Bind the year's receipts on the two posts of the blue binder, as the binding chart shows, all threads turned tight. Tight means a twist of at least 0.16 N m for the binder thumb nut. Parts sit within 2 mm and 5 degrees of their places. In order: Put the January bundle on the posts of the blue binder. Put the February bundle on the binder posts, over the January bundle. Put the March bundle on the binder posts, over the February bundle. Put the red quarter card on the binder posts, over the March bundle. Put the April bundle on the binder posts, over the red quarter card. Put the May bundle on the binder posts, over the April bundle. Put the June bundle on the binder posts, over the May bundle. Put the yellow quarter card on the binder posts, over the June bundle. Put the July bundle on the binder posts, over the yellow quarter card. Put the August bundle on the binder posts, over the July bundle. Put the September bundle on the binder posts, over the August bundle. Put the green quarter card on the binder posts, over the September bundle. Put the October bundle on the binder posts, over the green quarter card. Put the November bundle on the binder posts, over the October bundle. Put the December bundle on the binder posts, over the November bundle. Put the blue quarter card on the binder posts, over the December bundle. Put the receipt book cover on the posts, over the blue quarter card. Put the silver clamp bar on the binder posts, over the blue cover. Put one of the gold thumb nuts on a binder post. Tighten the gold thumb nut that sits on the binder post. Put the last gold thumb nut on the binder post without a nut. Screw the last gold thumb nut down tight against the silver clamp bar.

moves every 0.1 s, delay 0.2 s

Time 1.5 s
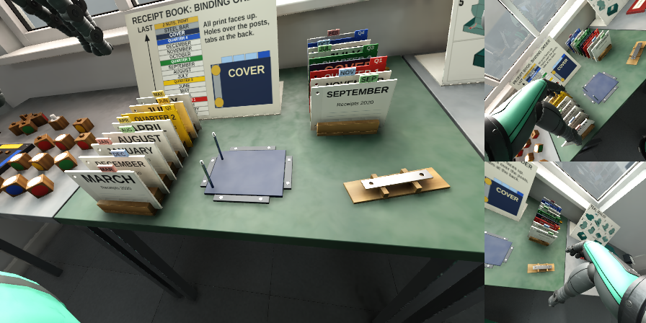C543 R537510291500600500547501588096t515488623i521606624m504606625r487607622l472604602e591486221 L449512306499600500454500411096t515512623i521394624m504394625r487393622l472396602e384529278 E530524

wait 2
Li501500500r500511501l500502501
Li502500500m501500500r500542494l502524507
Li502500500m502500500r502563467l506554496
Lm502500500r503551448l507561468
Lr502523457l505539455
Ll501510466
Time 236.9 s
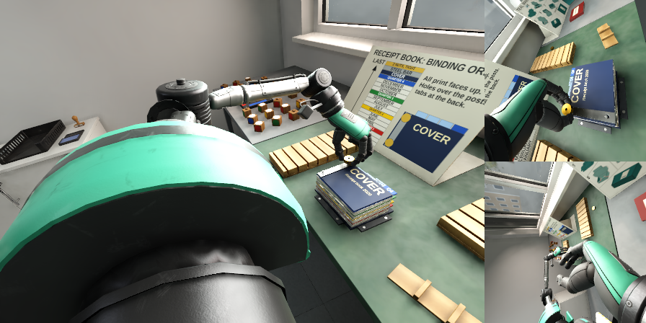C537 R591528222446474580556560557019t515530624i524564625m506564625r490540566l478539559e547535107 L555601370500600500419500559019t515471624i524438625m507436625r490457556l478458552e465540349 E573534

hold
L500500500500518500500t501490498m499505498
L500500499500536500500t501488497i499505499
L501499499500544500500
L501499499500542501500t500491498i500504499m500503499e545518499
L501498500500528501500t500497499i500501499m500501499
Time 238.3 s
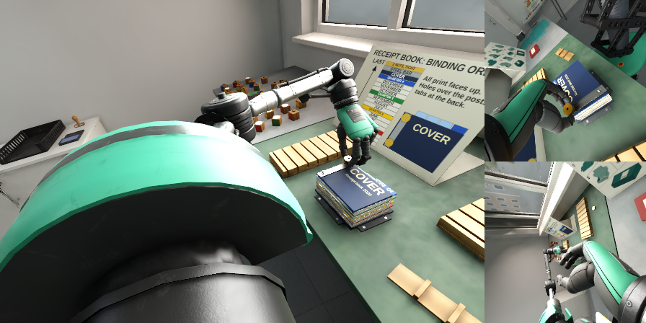C537 R591528222446474580556560557019t515530624i524564625m506564625r490540566l478539559e547535107 L555601370500600500473500596027t515475624i524434626m506433625r490457557l478458552e485550350 E573534

L499500500500489500500t500499500i500501500m501500500r500501506l501501505
L499501501500469500500l500500504
L498501501500455499500r500499503
L498500500500450499500r500500502l500500502
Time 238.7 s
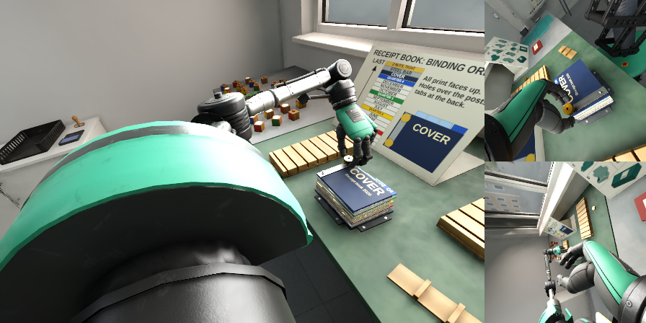C537 R591528222446474580556560557019t515530624i524564625m506564625r490540566l478539559e546535107 L555601370500600501462499592032t515477624i524430626m506430625r490460563l479461557e483549350 E573534

L499499500500449499500
L499499499500448499500
L499499499500452499500
L500499499500458498500
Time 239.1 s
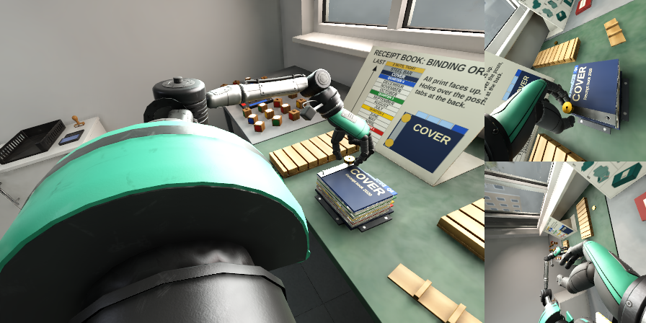C537 R591528222446474580556560557019t515530624i524564625m506564625r490540566l478539559e547535107 L555601371499600501410499544031t515476624i524430626m507430625r490460566l478461559e464539349 E573534

L500499499500463498500
L501499499500466499500e494486496
L501499499500467500500
L501500499500466500500
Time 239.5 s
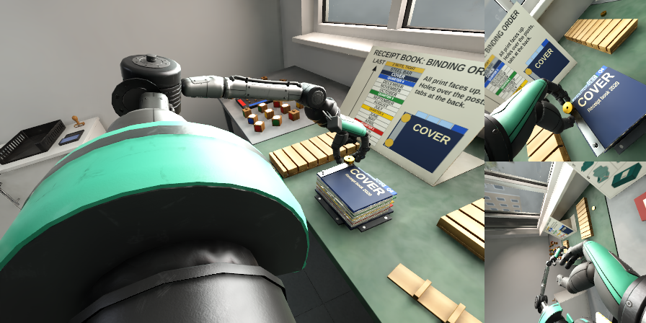C537 R591528222446474580556560557019t515530624i524564625m506564625r490540566l478539559e547535107 L555601370499600500401499485031t515476624i524430626m507430625r490460566l478461559e456527346 E573534

L501500499500462500500e502509502
L502499499500455500500
L503499500501450500500
L503499501501448500500
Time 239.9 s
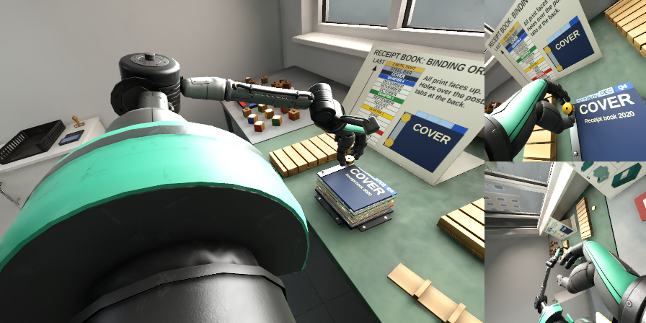C537 R591528222446474580556560557019t515530624i524564625m506564625r490540566l478539559e547535107 L555601370499600499423499437031t515476624i524430626m507430625r490460566l478461559e456526346 E573534

L502499500501449500500
L501499500501449501500i500501500
L501500499500462501500t500495500i500506500m500504501e533532501
hold
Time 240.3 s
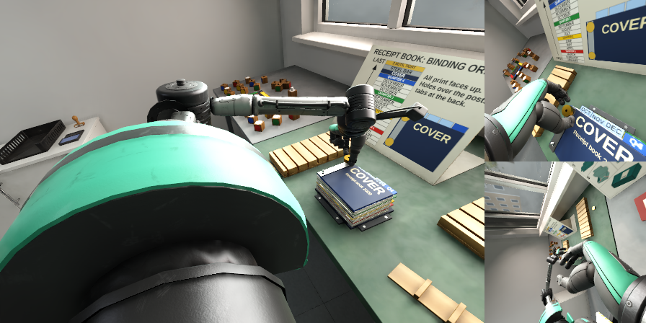C537 R591528222446474580556560557019t515530624i524564625m506564625r490540566l478539559e547535107 L556600370501600500487500401031t515476624i524430626m507430625r490460566l478461559e465540349 E573534

Li500505500m500505500
L498501499t500499500i500501500m500501500
L499500500500501501500t500490498i499505499m499505498r500500499l501500499
Lt501480494i499510497m499510496r500500497l501500497
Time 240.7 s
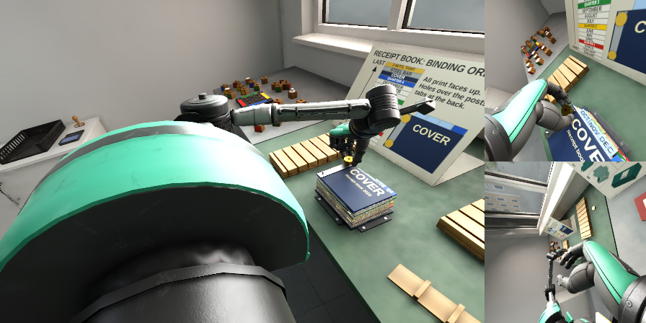C537 R592529222446474580556560557019t515530624i524564625m506564625r490540566l478539559e547535107 L557601370501600500511500401022t516472624i524436626m507434626r490460566l478461559e474549350 E573534

Lt502478493i499511497m499511496
L498500500500514500500t501481493i499508497m500509496r500500497l501500497
L495500501500535500500t501483495m500509497r500500497l501500497
L493500501500549500500t500485495i499506498m500507498
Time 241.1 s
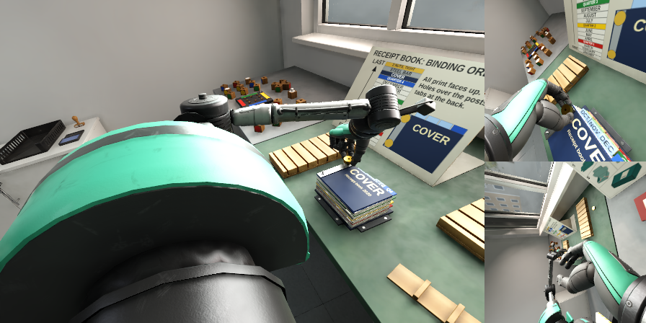C537 R592529222446474580556560557019t515530624i524564625m506564625r490540566l478539559e547535107 L556601370500600500510500400016t516469624i524440625m506436625r490460563l479461557e474549350 E573534

L494500501499554500500t499486496i499506498m500506498r500500497l500500498
L496500502499551500500t497488496i499505498m500505498l500500498
L496501502499545500500t496491498i498505499m500504499r499499497
L496501503500541499500t495494498i499504499m500503499l500499498
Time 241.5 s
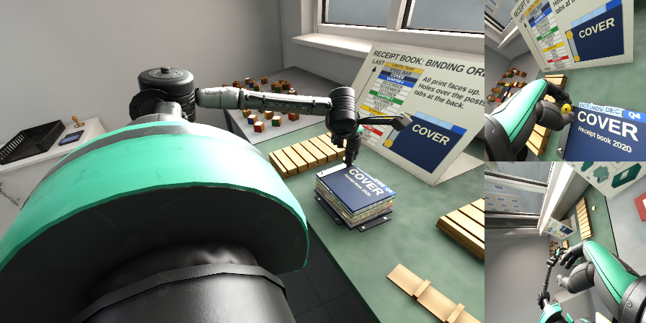C537 R592529222446474580556560557019t515530624i524564625m506564625r490540566l478539559e547535107 L556601370499600500441499419016t519468624i524439625m506437625r491460560l479461554e460533348 E573534

L496500504500537499500m500504499
L497501504500534500500t495495499m500504499r500499499l500499499
L498501505500533500500r500498499l500499500
L498501505500534500500l500499500
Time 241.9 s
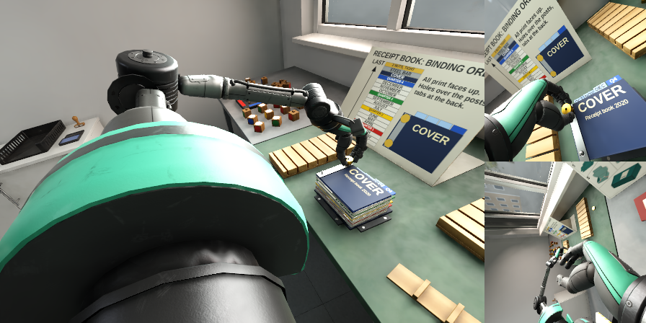C537 R592529222446474580556560557019t515530624i524564625m506564625r490540566l478539559e547535107 L555601370499600500406499465017t518469624i525438625m507435625r490459557l479460552e455525346 E573534

L498501504500537500500t495495498i499504499
L499501504500539500500t495498499i499503499m500502499r500500501l500500501
L500502504500544500500t496499499i499503499r500501502l501500502
L501501503500551500500t496498499m500503499r500501503
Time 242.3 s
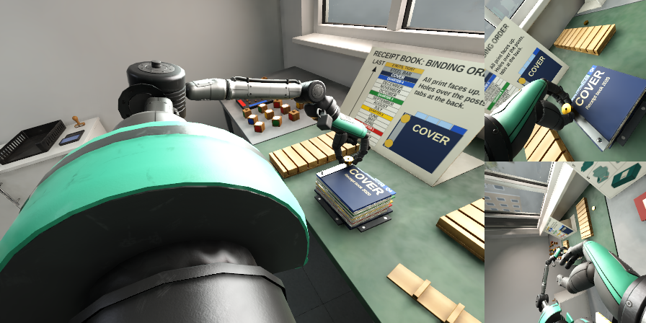C537 R592529222446474580556560557019t515530624i524564625m506564625r490540566l478539559e547535107 L555601370499600500401499516018t518469624i525437625m507435626r490457557l478459552e457530347 E573534

L501501502499554500500t496494499i498506499m500504499
L502501501499553500500t499492498m500504499r500499500
L501500500499538501500t501497499i499503499m500501499r500500499
L500500500500518501500t502501500i500500499m500498500
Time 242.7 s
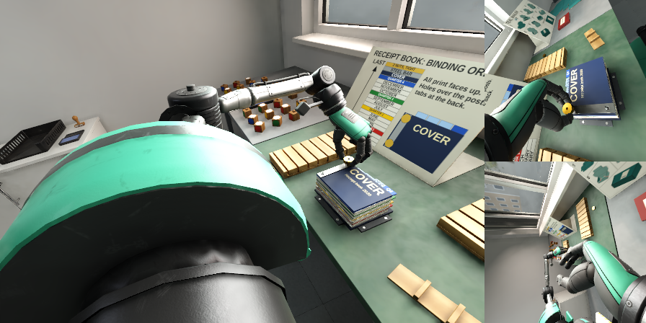C537 R592528222446474580556560557019t515530624i524564625m506564625r490540566l478539559e547535107 L555601371500600501430500571019t514470624i525436626m507436625r490458559l479459554e470543350 E573534

L500500500t501502500i501499499m500497500
Lt500503500i500499500m500497501
L500500500500501500500t500503500i500498500m500497500
Lt500504500i500496500m500496500
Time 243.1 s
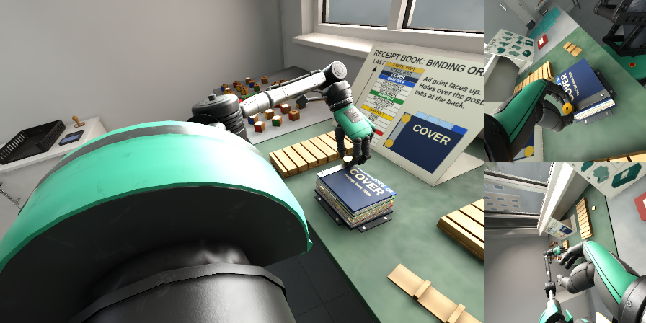C537 R592528222446474580556560557019t515530624i524564625m506564625r490540566l478539559e547535107 L555601371500600500458500591022t516471624i525434625m507434625r490458559l479459554e480550350 E573534

hold
L500500499500498500500i500497500r500500502l500501502
L499500500500481500500i499499500r500500503l500502503
L498500502500460500500t499501500r500500504
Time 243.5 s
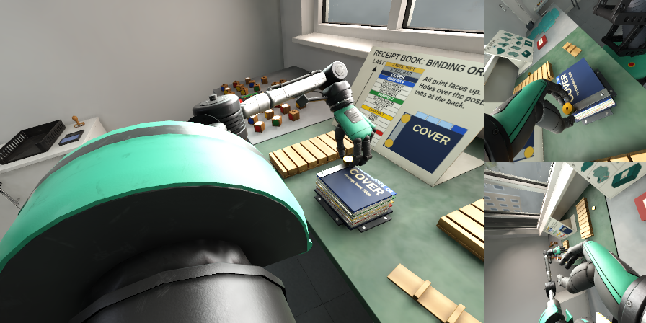C537 R592529222446474580556560557019t515530624i524564625m506564625r490540566l478539559e547535107 L555601371500600500459500591030t516475624i525431625m507430625r490458559l479459554e480550350 E573534

L497500502500448499500l500501503
L497499500500445499500r500500502
L498499499500450499500r500500502
L499499500500456499500l500500502
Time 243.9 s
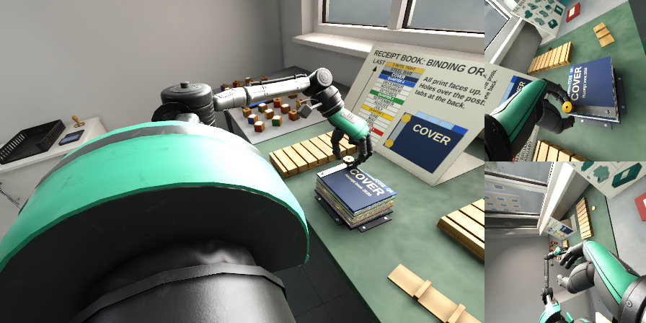C537 R592528222446474580556560557019t515530624i524564625m506564625r490540566l478539559e547535107 L555602371499600501416499554031t515476624i524430625m507430625r490459563l479461557e467541350 E573534

L499500500500460499500
L499499500500464499500r500501501e491475493
L499498499500467499500
L500499498500468499500r500501501e500487497
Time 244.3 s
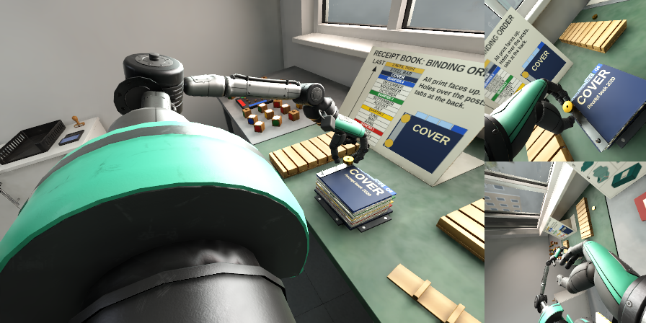C537 R592529222446474580556560557019t515530624i524564625m506564625r490540566l478539559e547535107 L555602371499600500400499493031t515476624i524430625m507430625r490459565l478461559e457526346 E573534

L500500498500467500500e499502500
L501500499500463500500e498517503
L502499500500460500500
L502499500501454500500
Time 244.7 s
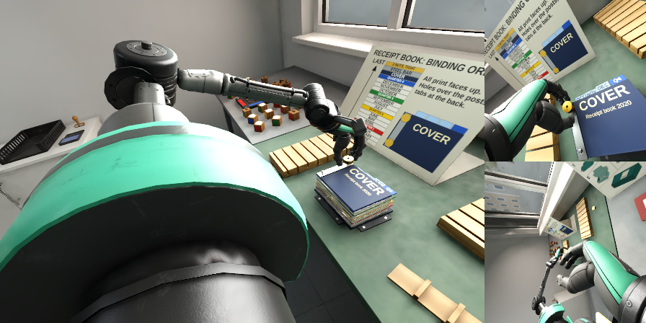C537 R591528222446474580556560557019t515530624i524564625m506564625r490540566l478539559e547535107 L554602370499600499415499447031t515476624i524430625m507430625r490460566l478461560e456521345 E573534

L502499499501448500500
L502499499501445500500
L501500499500446501500t500499500i500502500m500502500
L500501498500464502500t500496500i500505500m500505500e532535502
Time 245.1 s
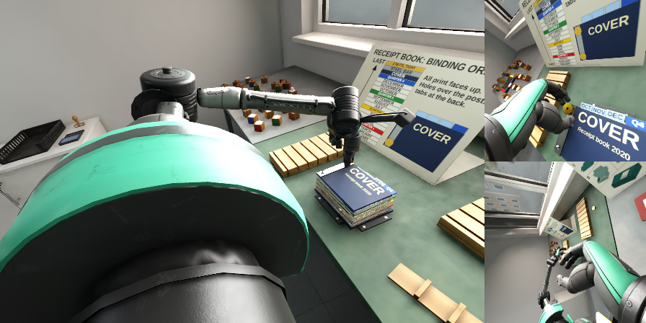C537 R591528222446474580556560557019t515530624i524564625m506564625r490540566l478539559e547535107 L555601370501600500459500409031t515476624i524430625m507430625r490460566l478461560e461533348 E573534

L500501498i500505500
Lt500496500i500505500m500505500
Lt500496500
Lt501494499i499503499m499503499
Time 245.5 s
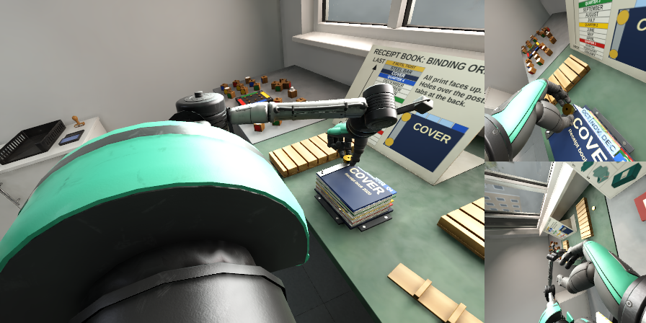C537 R591528222446474580556560557019t515530624i524564625m506564625r490540566l478539559e546535107 L555601370500600500510500401024t515473624i524434625m507434625r490460566l478461560e472547350 E573534

Lt502481494i498510497m499509496r500500498l501499498
L500500500500502500500t503473490i498514495m499513494r500500497
L499500501500518500500t502477491i498512496l501499497
L498500502500539500500i498512496r500500497
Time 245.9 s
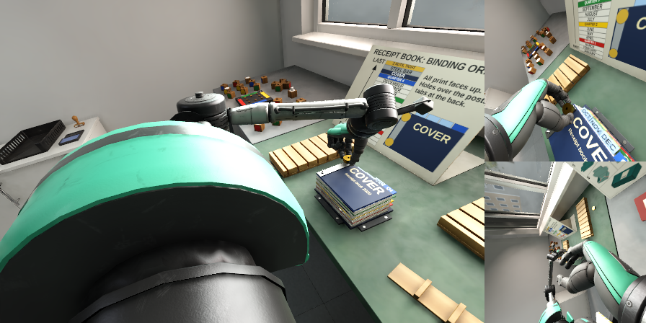C537 R591528222446474580556560557019t515530624i524564625m506564625r490540566l478539559e546535107 L555601370500600500510500400018t516469624i523437625m506436625r490460565l479461559e472548350 E573534

L497500502499551500500t501479493i499511497m500511496r500500497l500500498
L497500502499553500500t500480493i499510497m500509497l500500498
L497500502499549499500t499482494i499509497m500508497r500500497l500500498
L497500502500544499500t498484495i498508497m500507497l500499498
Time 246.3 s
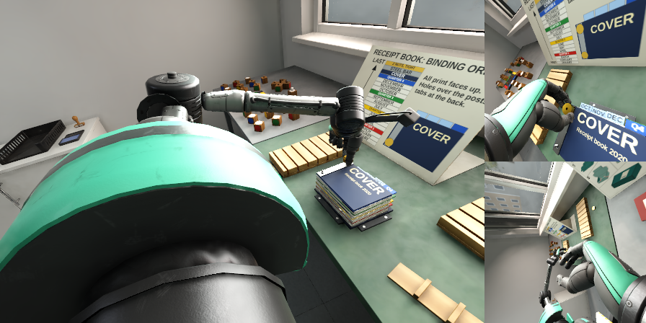C537 R591528222446474580556560557019t515530624i524564625m506564625r490540566l478539559e547535107 L555601370499600500455499411017t517470624i524438625m506438625r490460561l479460556e462536349 E573534

L497500502500541499500t498487496i499507498m500506498r500499497l500499498
L497500502500537500500t497488496l500499498
L498500503500534500500l500499498
L498501503500533500500r499499499l500499498
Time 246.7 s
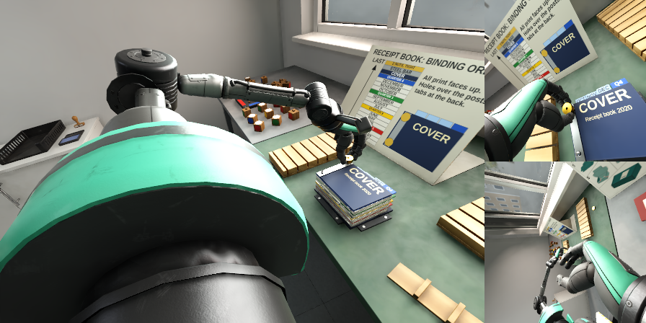C537 R591528222446474580556560557019t515530624i524564625m506564625r490540566l478539559e546535107 L555601370499600500410499456018t517469624i524436625m507436625r491459558l479459553e455524346 E573534

L498501503500535500500
L499501503500537500500
L499501502500540500500m499508497r500499499
L500501502499546500500
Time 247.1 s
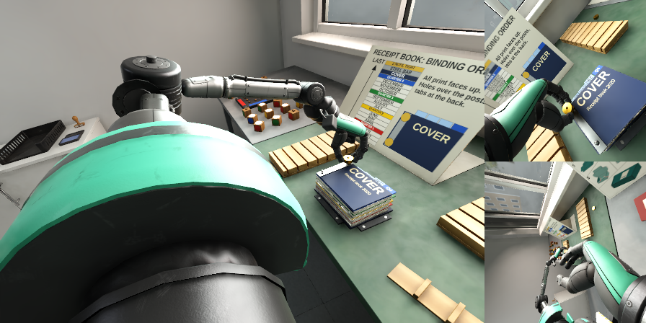C537 R591528222446474580556560557019t515530624i524564625m506564625r490540566l478539559e546535107 L555601370499600501400499505018t516469623i524436625m507436625r490458557l478458551e456527346 E573534

L500501502499551500500
L501501501499554500500t498487496i498509497m500509496
L501500500500552501500t499490497i499507498m500507497
L501500500500534501500t500497499i500502499m500502499
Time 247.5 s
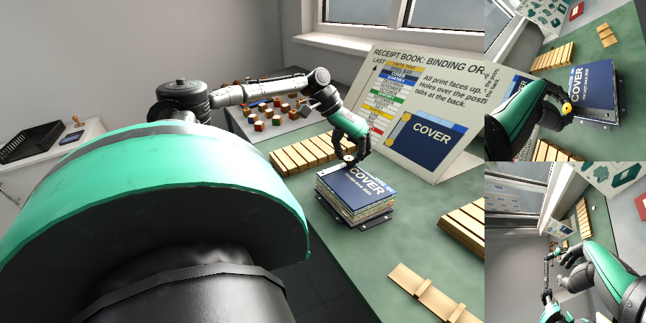C537 R591528222446474580556560557019t515530624i524564625m506564625r490540566l478539559e547535107 L555601371501600500426500567018t516469623i524436625m506436625r490458556l478458551e465540350 E573534

L500500500500515501500t501500500i500499500m500499500
Lt500501500i500498500m500498500
Lt499501500i500498500m500498500
Lt499502500i500497500m500497500
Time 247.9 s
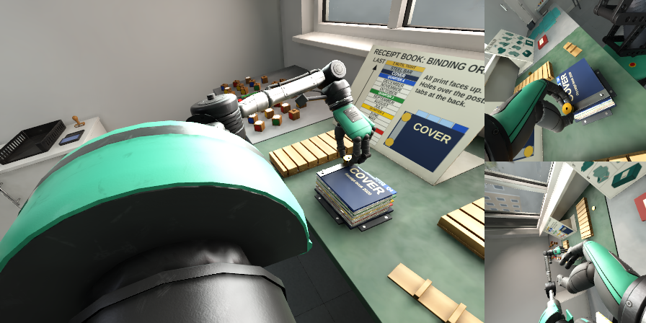C537 R591528222446474580556560557019t515530624i524564625m506564625r490540566l478539559e546535107 L555601371501600500458500591020t516470624i524436625m506436625r490458556l478458551e479550350 E573534

L501500500t500504500i500496500m500496500
Lt500503500
L500499500500496500500i500498500r500500503l500501503
L499500501500477500500t499501500r500501504
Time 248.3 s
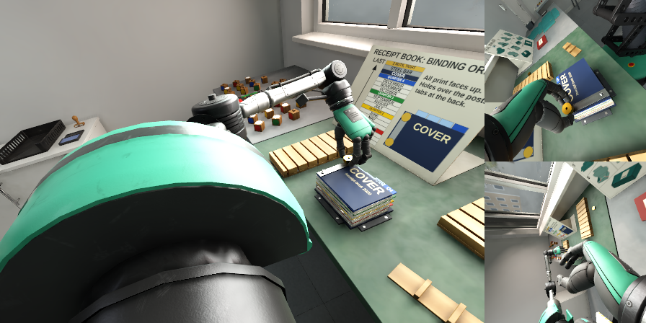C537 R591528222446474580556560557019t515530624i524564625m506564625r490540566l478539559e547535107 L555601371500600500459500591027t516473624i524432625m506431625r490458556l478458551e480550350 E573534

L497501501500457500500t499502500r500503504l501502506
L497500501500447499500i499500500r500501505l500501503
L497498500500446499500l500500503
L498498500500451499500r500500504l500500502
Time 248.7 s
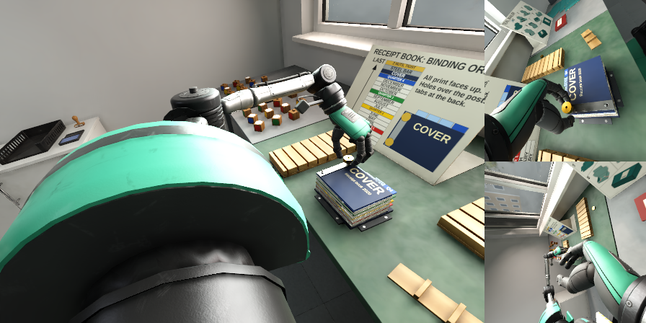C537 R591528222446474580556560557019t515530624i524564625m506564625r490540566l478539559e546535107 L555601371499600500432499574030t515475624i524431625m506430625r490459560l478459554e470545350 E573534

L499499500501456499500r500500502
L499500501501460499500t500500501r500500502
L499499500500465499500l501500501
L499499499500468499500r500500501
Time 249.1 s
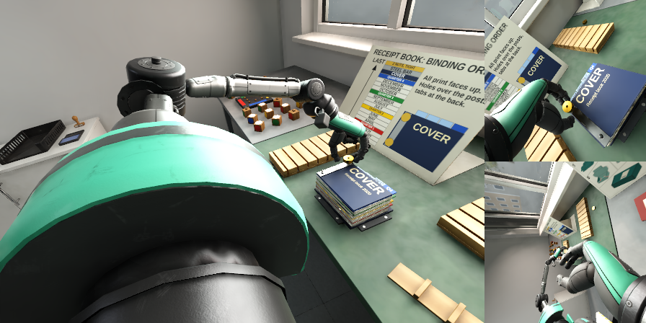C537 R591528222446474580556560557019t515530624i524564625m506564625r490540566l478539559e547535107 L554601371499600501400499503031t515476624i524430625m506430625r490460565l478460558e457528347 E573534

L500499498500470499500l500501501
L501500498499467499500l500501501e500503501
L501500499500463500500e499521505
L501499500501459500500
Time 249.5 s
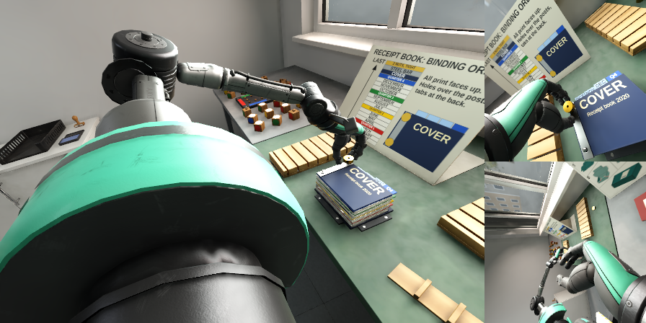C537 R591528222446474580556560557019t515530624i524564625m506564625r490540566l478539559e547535107 L554601370499600500409499458031t515476625i524430625m506430625r490460566l479461559e457518345 E573534

L501500500501453500500
L502500500501448500500
L503499499500446500500
L501500498500447501500t500497500i500502500m500502500
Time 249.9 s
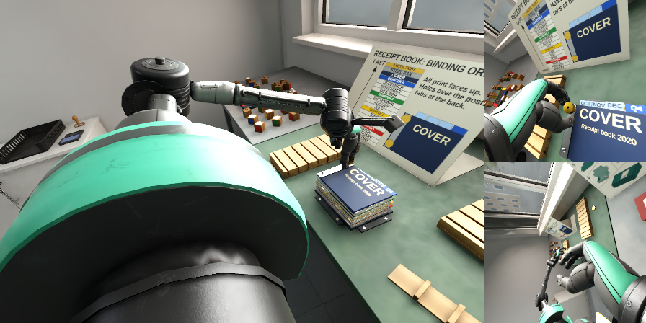C537 R592529222446474580556560557019t515530624i524564625m506564625r490540566l478539559e547535107 L555602370500600500452500412031t515476625i523430625m506430625r490460566l479461560e459529347 E573534

L500500498500465502500t500494500i500504500m500504500e530539501
L500501498500488502500t500494500i500504500m500504500
Li500504500m500505500
Lt500496499i500501500m500501500
